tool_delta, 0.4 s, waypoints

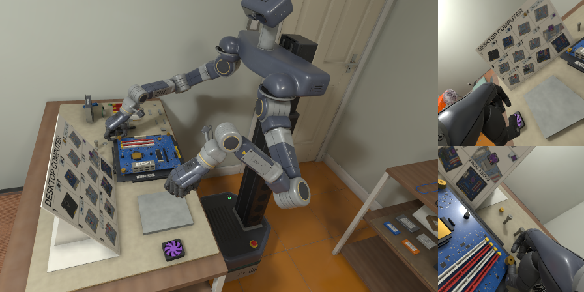R -367 763 1016, 0 100 1, -82 0 -57, 10, tips 11 28 107, 18 64 107, 6 43 74, -10 41 66, -21 39 59. L -30 614 586, 0 100 0, 94 0 35, 10, tips 18 -29 107, 17 -64 108, 6 -44 74, -10 -40 66, -22 -39 59. Base. Camera 797, 8 58 81, 99 -14 0

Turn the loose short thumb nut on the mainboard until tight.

R501479500500501500498t508501499i500500500m500500499r500500500l500500500 L497499502500500500501t500500500i500500500m500500500r500500500l500500500 B500500502
